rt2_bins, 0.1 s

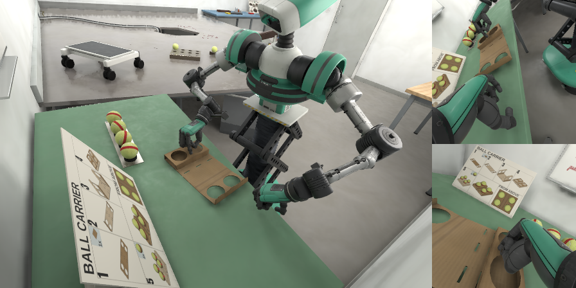R 504 -51 38, 33 24 -91, 95 -9 31, 0, tips 22 44 81, 19 41 122, 6 44 74, -10 40 66, -22 39 59. L 473 323 24, -1 7 -100, -17 98 7, 25, tips 22 -21 108, 16 -79 110, 6 -43 77, -10 -40 66, -21 -39 59. Base. Camera 954 477 613, -60 -52 -60, -71 70 10

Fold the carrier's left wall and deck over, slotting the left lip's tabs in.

0 128 128 128 128 128 128 255 128 128 128 128 128 128 128 128 128 128 128 128 128 128 128 128 128 128 128 128 128 171 137 111 118 130 109 120 127 90 138 125 102 151 124 118 149 128 128 128
